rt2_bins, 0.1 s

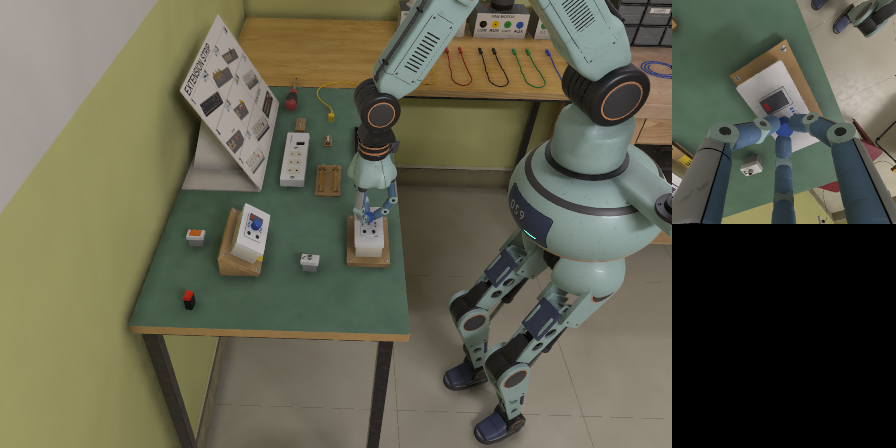R 424 -60 885, -1 0 -100, -16 99 0, 13, tips 0 -13 146, 13 7 146, -14 7 146. Base. Camera 797 735 1628, -26 -70 -66, -94 34 2

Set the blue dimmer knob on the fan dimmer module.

0 128 128 127 128 128 128 255 128 128 128 128 128 128 128 128 128 128 128 128
